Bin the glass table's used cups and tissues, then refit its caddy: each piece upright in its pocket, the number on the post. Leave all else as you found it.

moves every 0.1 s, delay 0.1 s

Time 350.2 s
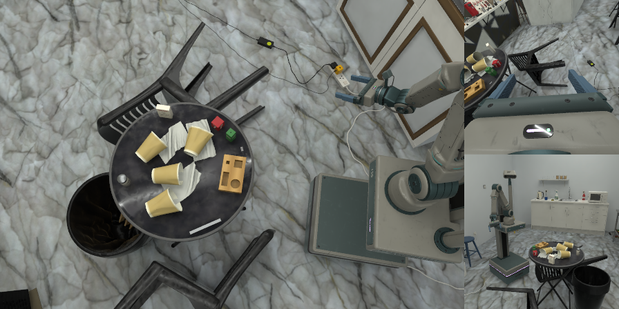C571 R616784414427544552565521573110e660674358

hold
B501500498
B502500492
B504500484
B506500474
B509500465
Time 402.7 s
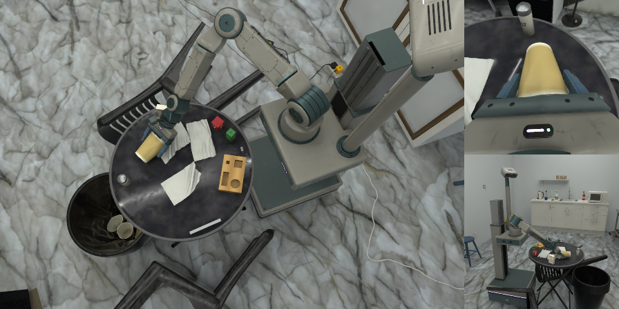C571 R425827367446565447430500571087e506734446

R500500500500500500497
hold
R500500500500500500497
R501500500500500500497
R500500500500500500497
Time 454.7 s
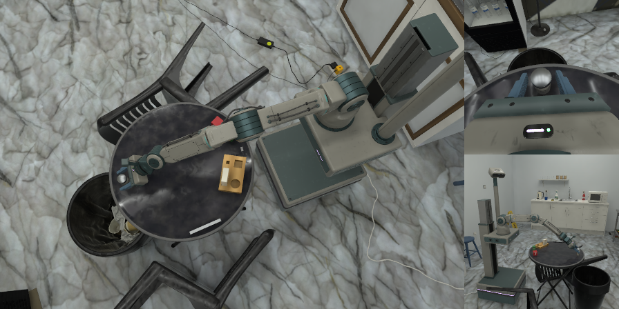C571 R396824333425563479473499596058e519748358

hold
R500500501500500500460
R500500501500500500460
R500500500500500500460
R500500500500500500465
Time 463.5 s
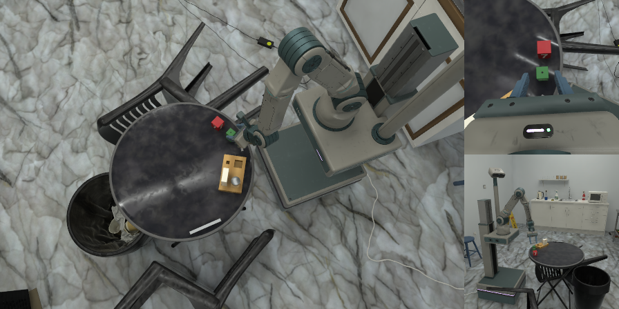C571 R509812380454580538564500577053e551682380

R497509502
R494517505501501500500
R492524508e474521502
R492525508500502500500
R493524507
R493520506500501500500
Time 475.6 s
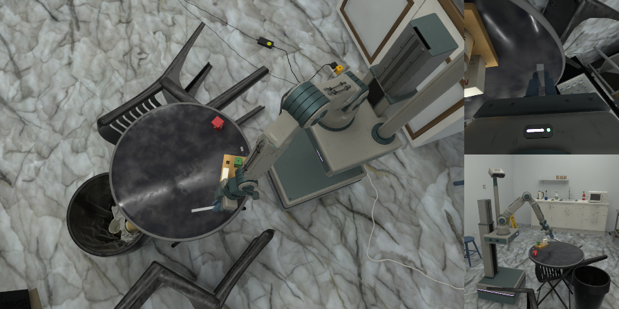C571 R490815307454585474499470405011e554692348

R512473542479528473500
R512472541479529473500
R512472540479529474500
R512471539480528474500
R511471540480528474500
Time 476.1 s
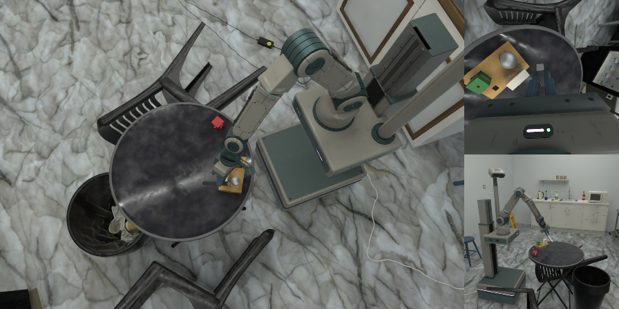C571 R497802327478588459439455435011e553680378

R511473540479528473500
R510480538479529474500e510493526
R509490535479528474500
R507507529480527475500
R505523525482525476500
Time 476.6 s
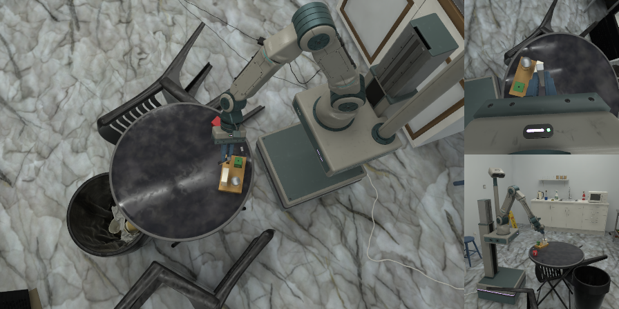C571 R502792346490577436403478489011e558675394

R503529517487519482500
R502526510492512490500
R501517504497505496500
R500510501
R500503500500500500500
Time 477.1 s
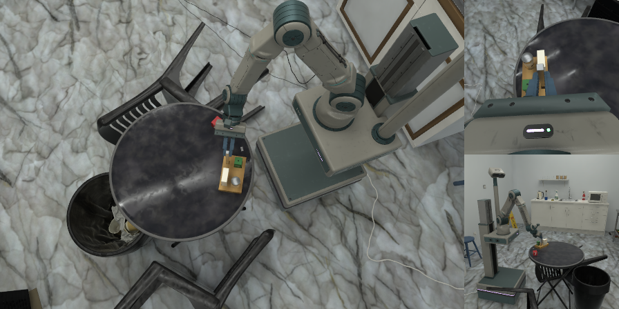C571 R503803352489567427401500515011e547684404

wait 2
R500500500
hold
R501501501
R502501502501501499500
R502503503501502499500
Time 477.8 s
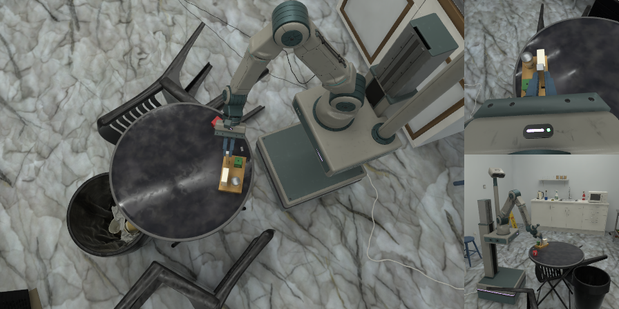C571 R503804352489567427401500515011e546685404

R501504502
R500506501
R500506500
R500506500
R500506500
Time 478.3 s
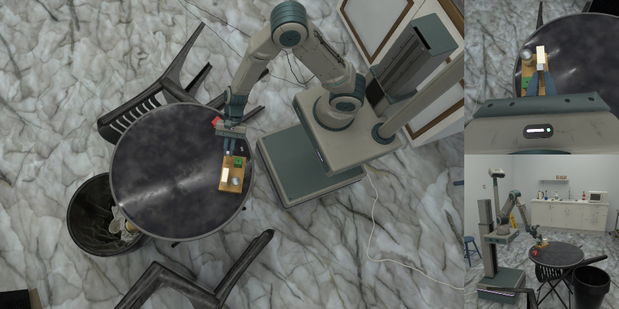C571 R504806353488568427401501517011e545686404

R500506500
R500506500
R500505500
R500505500
R500505500
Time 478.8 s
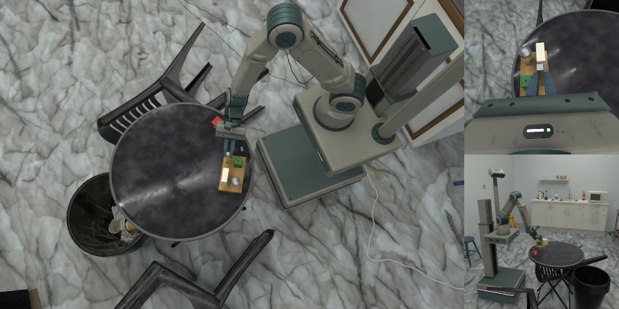C571 R504809353488568427401501517011e542688405

R500506500
R500500500
hold
hold
hold
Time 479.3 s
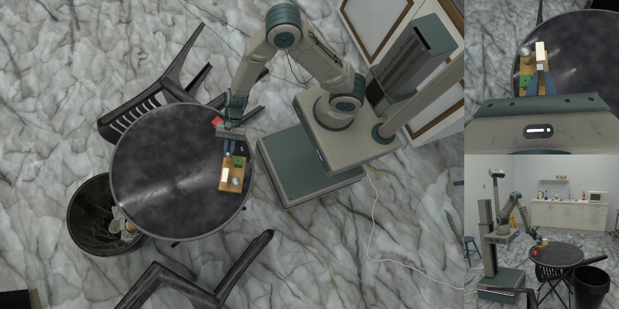C571 R504810353488568427401501517011e542689405

hold
hold
R500500500500500500515
hold
hold
hold
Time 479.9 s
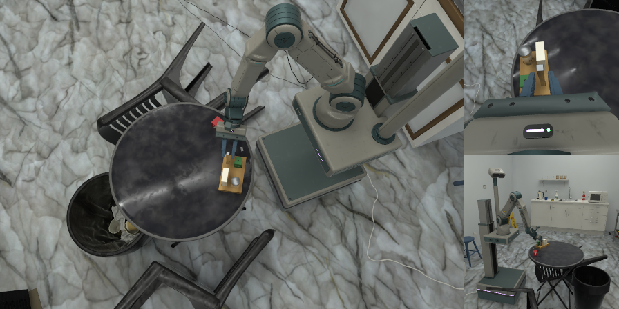C571 R504810353488568427401501517026e542689405

R500499501
R501497503
R502494507
R502490512
R501490519500502500500
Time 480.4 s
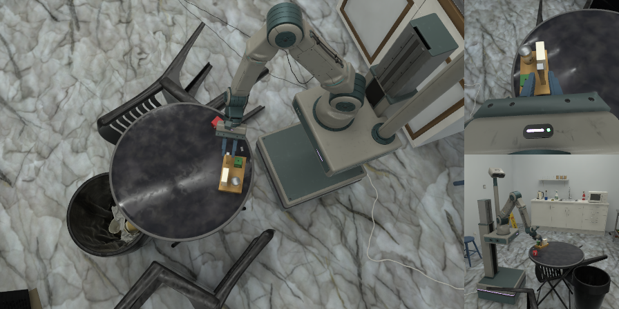C571 R504809354488568427401501517026e543688406

R496498532501509500500
R492508545501516500536
R489514553501519500500
R490516554501520499500
R489516553501520499500
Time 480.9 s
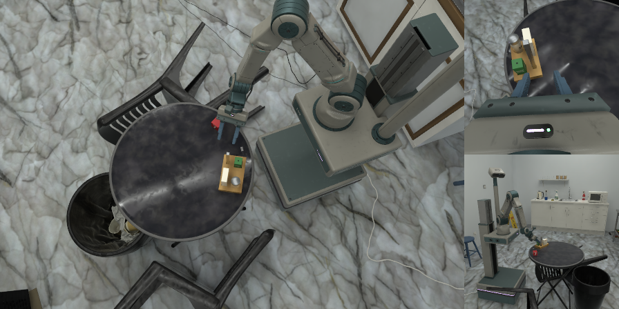C571 R502809371475568431406500534062e546687413

R490516552501520500500
R491515548501518500500
R493512540501515500500
R495508526501510500500
R497504514501506500500
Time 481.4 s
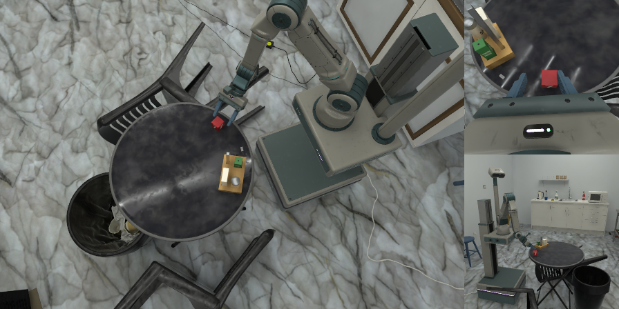C571 R497817395456569443421500562062e545691424

R499502506
hold
hold
hold
hold
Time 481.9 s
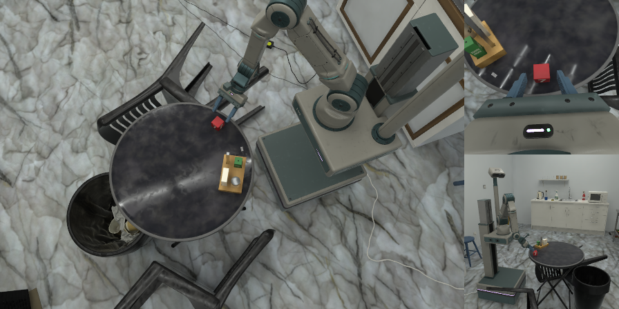C571 R497818399453570446425500566062e545692425

R497507496
R494515493500501500500
R491522489
R491524489499501500500
R492522489499501500500
R493518492
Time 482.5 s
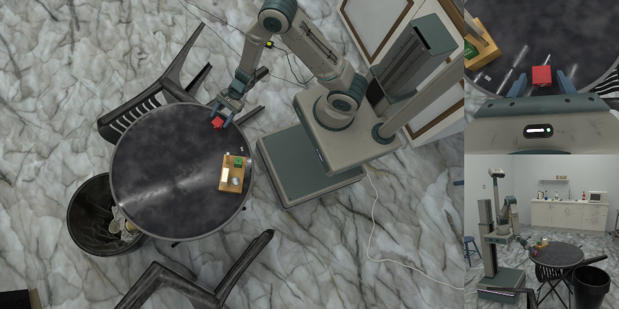C571 R493825396452570446425500567062e539699425

R496510495
R498504498
hold
R500500500500500500460
R500500500500500500460
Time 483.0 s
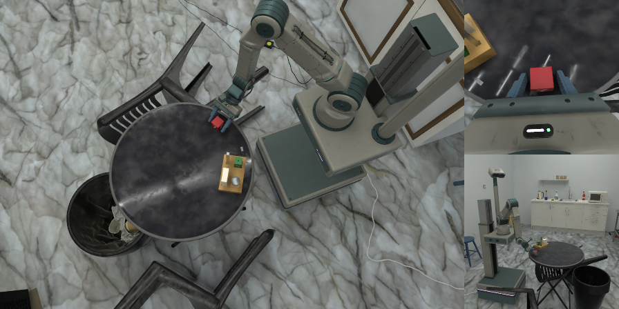C571 R491830393452569447426500567062e535703425

R500500500500500500460
R500500500500500500490
R500500500500500500490
R500500500500500500490
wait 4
R501490498
R501480495500498500500
R503470483500495500500
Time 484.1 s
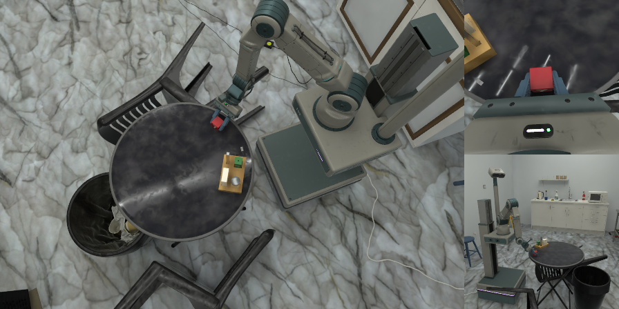C571 R491829393452569446426501567040e536702424

R506466471500491500500
R508463463500488500500
R509463461500487500500
R509463460500486500500
R508463459500486500500
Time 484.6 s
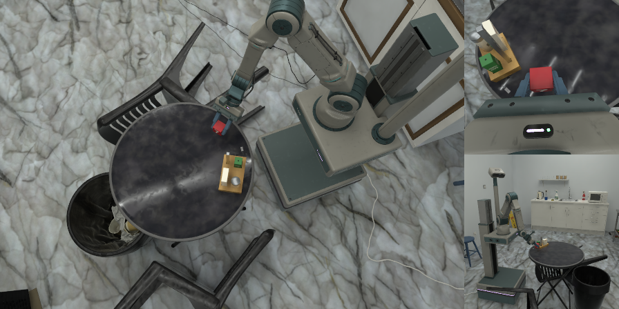C571 R494813380461570440417500555040e545688415

R508463459500487500500
R509464459499487500500
R509464459499487501500
R509465460499486501500
R509475460500486500500
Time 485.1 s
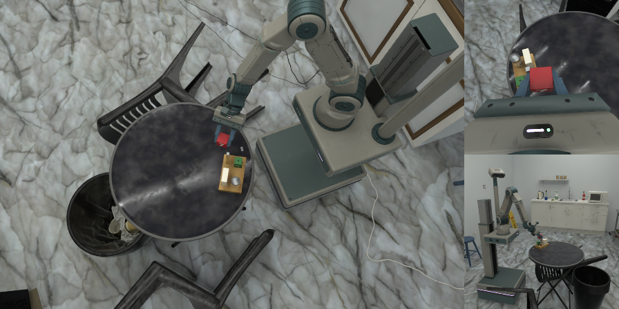C571 R499795359475569432406500534040e556677404

R509488463500486500500
R506506474500490500500
R503517486500494500500
R501517495
R500510499
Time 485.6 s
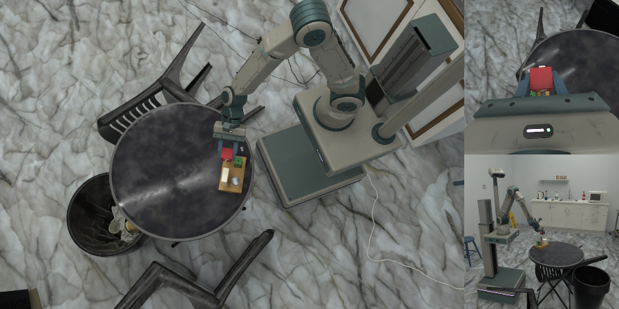C571 R502791344489570429401500516040e556677398

hold
hold
R500500500
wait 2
R500500501
R500500504
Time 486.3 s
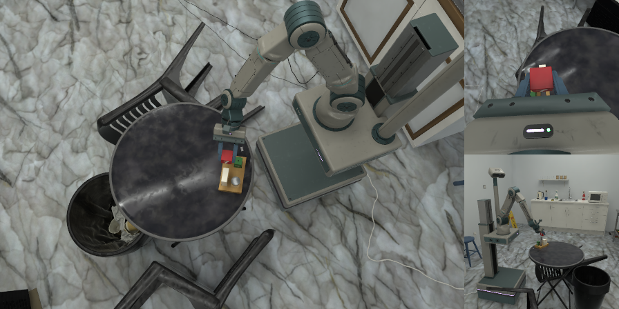C571 R502794344489570429401500515040e554679398

R501501506
R501501506499500500500
R501501506
R501501506
R501501506
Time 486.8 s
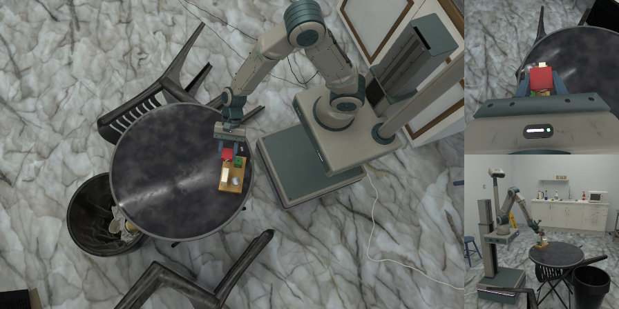C571 R503794346489569429401500515040e553679400

R501501506
R500501507
R501501506
R500503503
R500505501
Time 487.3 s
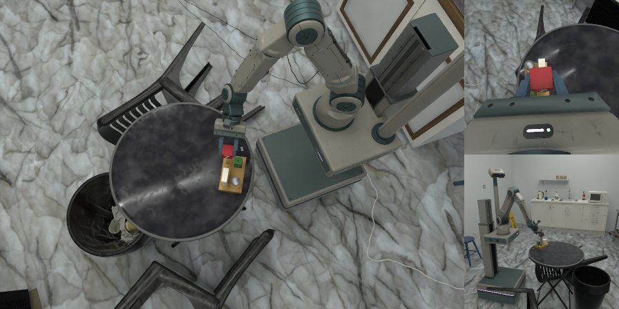C571 R503795349489569428401500515040e553679401

R500506500
R500506500
R500506500
R500506500
R500505500e496504505
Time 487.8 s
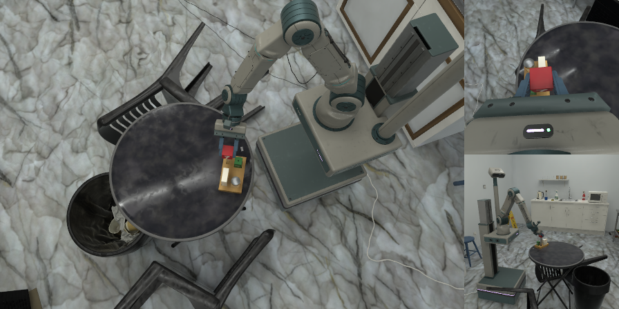C571 R503798349489569428401500515040e551681401

R500505500
R500506501
R500506500
R500506500
R500505500
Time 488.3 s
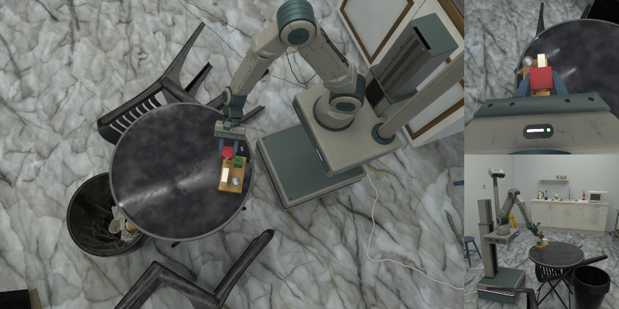C571 R503801350489569428401500515040e549683403

R500506500
R500506500
R500506500
R500500500
R500500500
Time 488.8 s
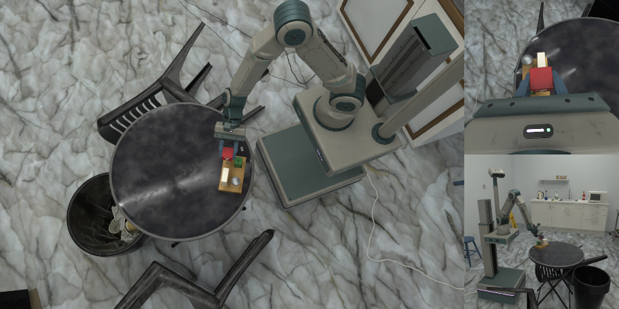C571 R503803350489569428401500515040e547684404

hold
hold
hold
hold
R500500500500500500514
hold
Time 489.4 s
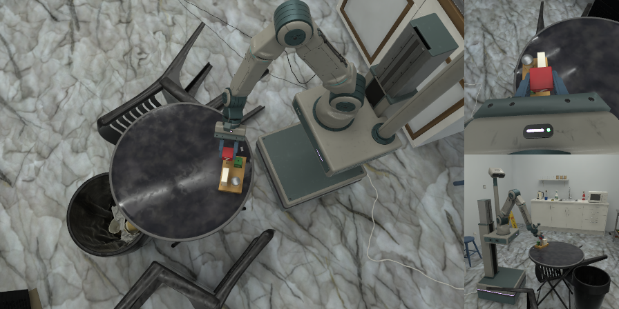C571 R503803350489569428401500515040e547684404

hold
hold
R500499500
R500492500
R500483501
R502472507
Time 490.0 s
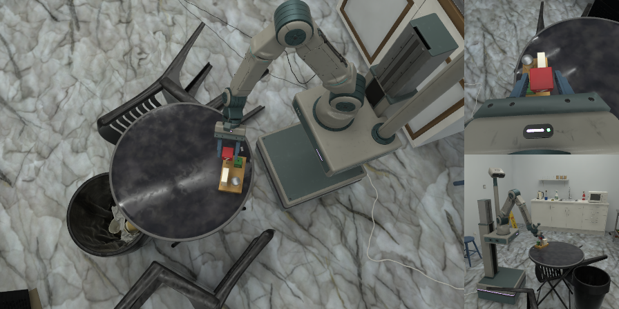C571 R503802350489569428401500515054e548683403

R503466514
R504468526
R505475534
R505482534
R504487526
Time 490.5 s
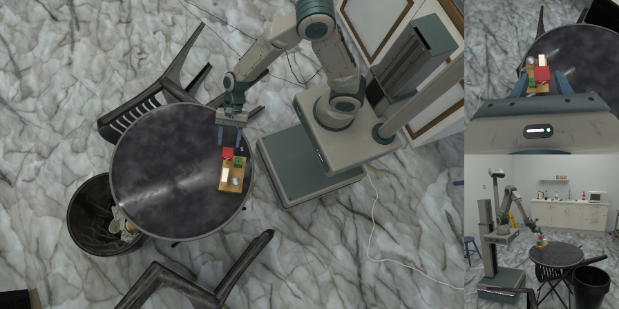C571 R505787359489569429401500515054e561675403

R503492515
R501496509
hold
hold
hold
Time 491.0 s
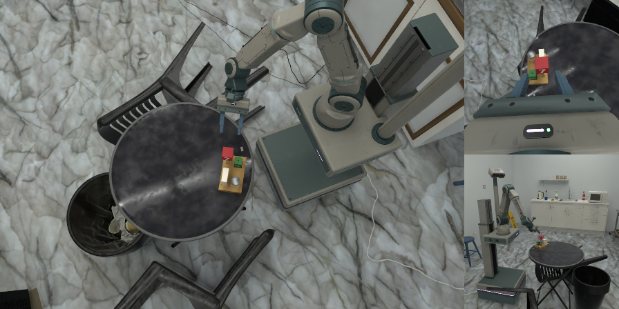C571 R506783367489569428401500515054e565673405

hold
hold
hold
hold
hold
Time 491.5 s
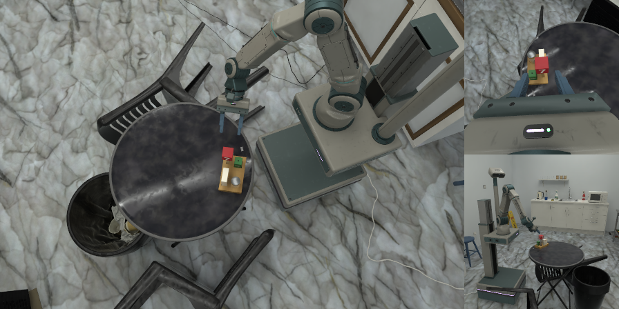C571 R506783367489569428401500515054e565673405

hold
hold
hold
hold
hold
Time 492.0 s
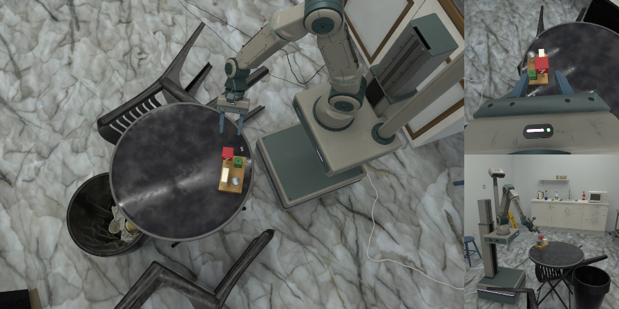C571 R506783367489569428401500515054e565673405

done
